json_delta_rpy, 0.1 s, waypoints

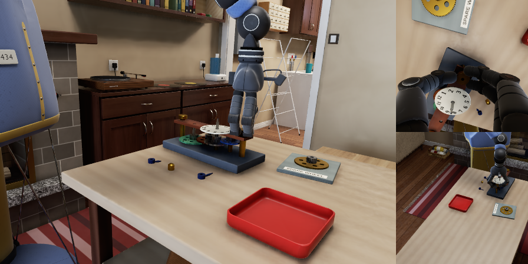R 845 -81 84, 1 1 -100, -19 -98 -1, 14, tips 0 -21 158, 15 12 159, -15 19 160. Camera 845 -823 278, -15 95 -26, 98 17 4

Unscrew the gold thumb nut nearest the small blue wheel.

{"arm": {"position": {"x": -5.8, "y": 2.5, "z": 0.1}, "rotation": {"roll": -0.4, "pitch": -0.1, "yaw": 23.2}, "grip": 0.00, "thumb": {"thumb_x": 0.0, "thumb_y": 9.2, "thumb_z": -4.7}, "index": {"index_x": 0.0, "index_y": -6.1, "index_z": -2.3}, "middle": {"middle_x": 0.0, "middle_y": -6.9, "middle_z": -2.8}}}
